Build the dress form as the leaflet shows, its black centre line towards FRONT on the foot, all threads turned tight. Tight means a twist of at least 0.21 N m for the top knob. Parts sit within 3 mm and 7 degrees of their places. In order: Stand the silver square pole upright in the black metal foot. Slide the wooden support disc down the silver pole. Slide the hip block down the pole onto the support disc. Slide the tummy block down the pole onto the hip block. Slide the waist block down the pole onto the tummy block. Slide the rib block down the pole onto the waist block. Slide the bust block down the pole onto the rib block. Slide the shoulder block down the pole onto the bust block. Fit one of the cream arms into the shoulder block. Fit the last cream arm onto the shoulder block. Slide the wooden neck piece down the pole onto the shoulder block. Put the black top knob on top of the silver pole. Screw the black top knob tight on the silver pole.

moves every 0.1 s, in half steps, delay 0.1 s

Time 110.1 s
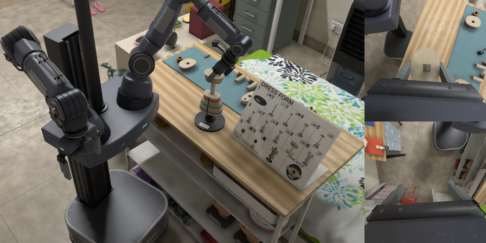C542 R433719448500600500557500582110e385656510 L541763612458586528556501583065e511670632

L500602500
L500574500
L498540500
L498514500
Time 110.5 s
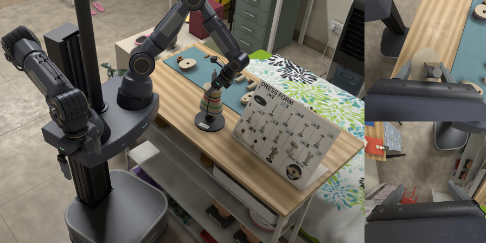C542 R433719448500600500557500582110e385656510 L541778612458587528556500583065e519676631

L498502500
hold
hold
L498500500
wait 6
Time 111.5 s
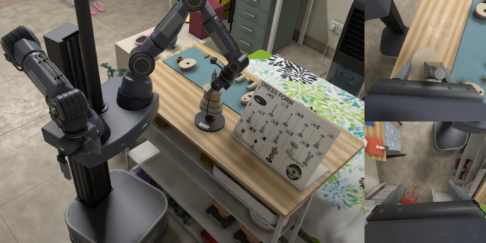C542 R433719448500600500557500582110e385656510 L541778612459587528556500583065e519676631

hold
L498498500500500500514
hold
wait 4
L500498500
